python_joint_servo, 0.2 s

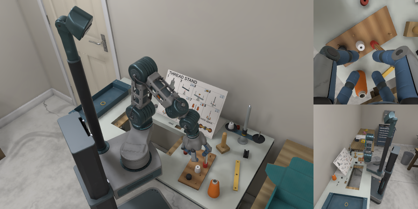R joints -48 119 4 130 -15 42 -15, 330 -139 164, 20 0 -98, 68 -72 13, 43, tips 0 -31 157, 31 0 157, 0 31 157, -32 0 158. Torso joints 578. Base. Camera -211 -801 1206, 35 68 -65, 86 -51 -7
arm.servo_j([-0.832, 2.085, 0.062, 2.266, -0.256, 0.738, -0.263])
arm.gripper.move(0.043)
arm.move_thumb(0.000, -0.031, 0.157)
arm.move_index(0.031, 0.000, 0.157)
arm.move_middle(0.000, 0.031, 0.157)
arm.move_ring(-0.032, 0.000, 0.158)
torso.move(0.578)
base.move(0.000, 0.000, 0.000)

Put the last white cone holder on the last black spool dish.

arm.servo_j([-0.828, 2.072, 0.191, 2.303, -0.207, 0.592, -0.375])
